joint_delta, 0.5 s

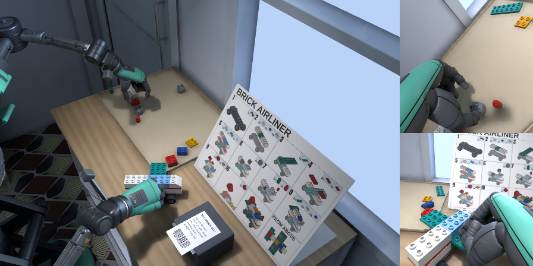R joints 46 42 -43 119 46 -43 49, 526 5 911, 11 65 -75, 91 25 34, 0, tips 21 44 80, 17 47 124, 6 44 75, -10 40 66, -22 39 60. L joints 87 98 -74 125 67 -64 48, 465 395 918, -1 -1 -100, -97 -24 1, 27, tips 15 -18 124, 15 -76 126, 6 -44 74, -10 -40 66, -22 -39 59. Torso joints 187. Base. Camera 622 -628 1717, 4 72 -69, 100 -6 0

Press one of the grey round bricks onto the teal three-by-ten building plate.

R502500501501500497501500t500501500i499501501m500500500r500500500l500500500 L503514436501432520574500t500500500i500500500m500500500r500499499l500500499 T499 B500500500
